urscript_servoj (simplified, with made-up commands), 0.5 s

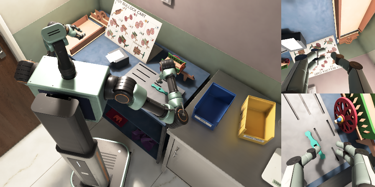R joints -5 53 117 49 -86 73, 452 -398 105, 29 1 -96, 60 -78 17, 39, tips 0 -29 145, 12 28 146, -12 28 146. L joints 24 13 110 31 -88 -130, 631 219 237, 66 -31 -68, 66 69 32, 13, tips 0 16 146, 12 -14 147, -12 -15 147. Torso joints 749. Base. Camera -515 -432 1367, 55 11 -83, 21 -98 0
right: servoj([-0.0822, 0.9260, 2.0467, 0.8495, -1.4989, 1.2700])
right: rq_move(175)
right: set_thumb([0.000, -0.029, 0.145])
right: set_index([0.012, 0.028, 0.146])
right: set_middle([-0.012, 0.028, 0.146])
left: servoj([0.4180, 0.2312, 1.9114, 0.5363, -1.5293, -2.2662])
left: rq_move(229)
left: set_thumb([0.000, 0.016, 0.146])
left: set_index([0.012, -0.014, 0.147])
left: set_middle([-0.012, -0.015, 0.147])
set_torso([0.749])
set_base([0.000, 0.000, 0.0000])

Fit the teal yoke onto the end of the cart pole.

right: servoj([0.0327, 0.6769, 1.9692, 0.7169, -1.8163, 0.8318])
left: rq_move(228)
left: set_middle([-0.012, -0.014, 0.146])
